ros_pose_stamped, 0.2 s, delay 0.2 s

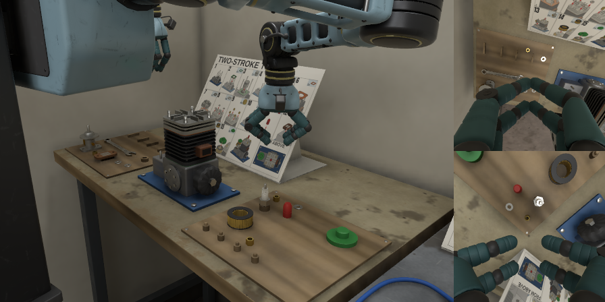R 433 -146 126, 0 1 -100, -55 84 1, 26, tips 19 -21 109, 19 21 109, -19 20 109, -19 -21 109. L 497 293 244, 0 0 -100, 0 -100 0, 0, tips 19 7 129, 19 -4 128, -19 -6 128, -19 6 128. Base. Camera -278 -561 412, 74 57 -34, 61 -79 0
right_pose: {position: {x: 0.4334, y: -0.1459, z: 0.1263}, orientation: {x: -0.285, y: 0.958, z: 0.003, w: 0.001}}
right_gripper: {position: 0.0256}
right_thumb: {thumb_x: 0.0186, thumb_y: -0.0207, thumb_z: 0.1090}
right_index: {index_x: 0.0186, index_y: 0.0211, index_z: 0.1089}
right_middle: {middle_x: -0.0186, middle_y: 0.0204, middle_z: 0.1092}
right_ring: {ring_x: -0.0186, ring_y: -0.0210, ring_z: 0.1091}
left_pose: {position: {x: 0.4967, y: 0.2927, z: 0.2444}, orientation: {x: -1.000, y: -0.001, z: 0.000, w: 0.000}}
left_gripper: {position: 0.0000}
left_thumb: {thumb_x: 0.0185, thumb_y: 0.0072, thumb_z: 0.1292}
left_index: {index_x: 0.0186, index_y: -0.0044, index_z: 0.1284}
left_middle: {middle_x: -0.0186, middle_y: -0.0055, middle_z: 0.1285}
left_ring: {ring_x: -0.0186, ring_y: 0.0061, ring_z: 0.1283}
base: {forward: 0.0000, left: 0.0000, turn_left: 0.000}

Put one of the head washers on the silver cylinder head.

right_pose: {position: {x: 0.4498, y: -0.1984, z: 0.0362}, orientation: {x: -0.160, y: 0.987, z: 0.004, w: 0.002}}
right_gripper: {position: 0.0180}
right_thumb: {thumb_x: 0.0186, thumb_y: -0.0175, thumb_z: 0.1075}
right_index: {index_x: 0.0186, index_y: 0.0157, index_z: 0.1063}
right_middle: {middle_x: -0.0186, middle_y: 0.0149, middle_z: 0.1067}
right_ring: {ring_x: -0.0186, ring_y: -0.0152, ring_z: 0.1065}
left_pose: {position: {x: 0.4968, y: 0.2928, z: 0.2443}, orientation: {x: -1.000, y: -0.001, z: 0.000, w: 0.000}}
left_thumb: {thumb_x: 0.0185, thumb_y: 0.0016, thumb_z: 0.1264}
left_index: {index_x: 0.0186, index_y: 0.0036, index_z: 0.1234}
left_middle: {middle_x: -0.0186, middle_y: 0.0029, middle_z: 0.1233}
left_ring: {ring_x: -0.0186, ring_y: -0.0023, ring_z: 0.1231}
